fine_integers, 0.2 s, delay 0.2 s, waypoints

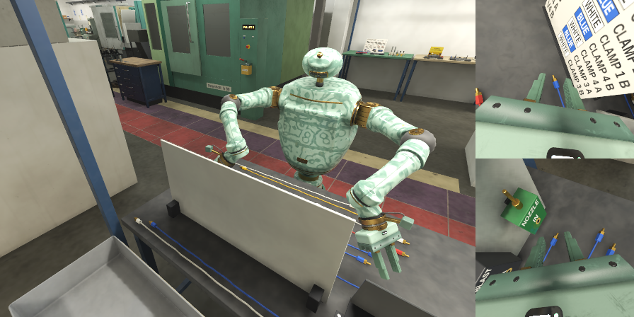R 664 -212 108, 41 -49 -77, -77 -64 0, 38. L 654 464 108, 30 57 -77, 88 -48 -1, 37. Base. Camera 1205 369 701, -68 -52 -52, -60 80 -1
66449,-21178,10772,24579,-11589,8801,3773,65362,46434,10787,-22867,-13571,-8250,3691,0,0,0

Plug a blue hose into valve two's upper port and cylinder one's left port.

67970,-21533,5972,23835,-12660,8634,3773,67001,46919,5987,-22031,-14426,-8082,3991,20,5,-2
